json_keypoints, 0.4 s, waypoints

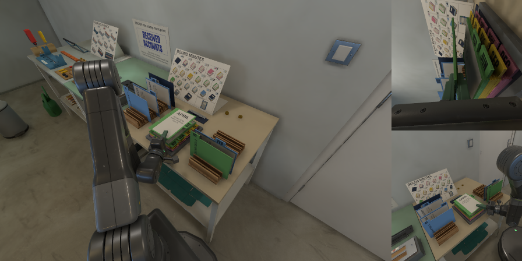R 401 -353 865, 59 -80 -3, -9 -3 -100, 3. Base. Head -44 45. Camera -111 -58 1463, 51 -49 -71, -70 -72 0
{"arm": {"points": [329.7, -256.6, 868.6, 402.1, -352.7, 876.3, 400.0, -353.3, 853.0]}, "base": [0.0, 0.0, 0.000], "head": [-0.773, 0.787]}

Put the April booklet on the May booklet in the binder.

{"arm": {"points": [330.3, -257.1, 859.5, 403.8, -353.0, 871.5, 399.2, -353.7, 833.4]}}
